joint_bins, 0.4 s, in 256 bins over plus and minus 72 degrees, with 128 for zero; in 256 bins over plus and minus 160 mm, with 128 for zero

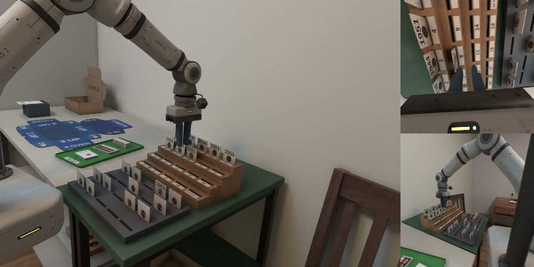R joints -73 36 87 0 57 87, 238 570 953, 0 0 -100, -25 -97 0, 18. Torso joints 472. Base. Camera 733 -135 1238, -50 82 -28, 84 54 8

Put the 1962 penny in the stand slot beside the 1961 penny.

117 113 158 127 113 138 41 128 128 128 128
